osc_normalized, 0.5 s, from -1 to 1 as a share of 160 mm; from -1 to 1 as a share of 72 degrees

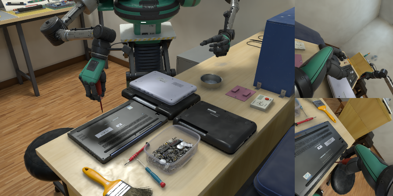R 524 -235 99, -15 5 -99, 79 -59 -15, 10, tips 18 33 125, 24 59 126, 6 56 125, -10 43 56, -22 42 51. L 363 211 207, 37 -93 -2, -93 -36 -3, 42, tips 15 -18 124, 23 -75 126, 6 -75 125, -10 -40 66, -21 -39 60. Base. Camera 1373 -137 584, -85 8 -51, 11 99 -2

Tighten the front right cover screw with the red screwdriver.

[0.176, -0.194, 0.122, -0.001, 0.014, 0.016, 0.99, 0.000, 0.000, 0.000, 0.000, 0.000, 0.000, 0.000, 0.000, 0.000, 0.000, 0.000, 0.000, 0.000, 0.000, 0.000, 0.000, 0.000, 0.000, 0.000, 0.000, 0.000, 0.12, 0.000, 0.000, 0.000, 0.000, 0.000, 0.000, 0.000, 0.000, 0.000, 0.000, 0.000, 0.000, 0.000, 0.000, 0.000, 0.000, 0.000, 0.000]
